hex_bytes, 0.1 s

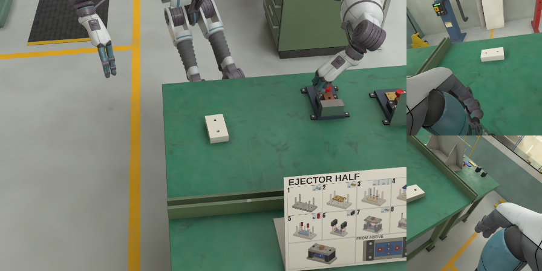R -377 1062 1405, 0 100 0, 39 0 -92, 119, tips 21 -14 152, 30 130 154, 6 130 155. L 410 1159 1353, -5 97 25, 81 -11 57, 3, tips 21 -45 153, 34 -71 155, 9 -67 154. Base. Camera 1326, -2 72 69, 100 2 0

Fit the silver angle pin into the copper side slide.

8008008008008008000008008008008008008008008008007A88CF8457E58247C3FFF800800800800800800800800800800800800
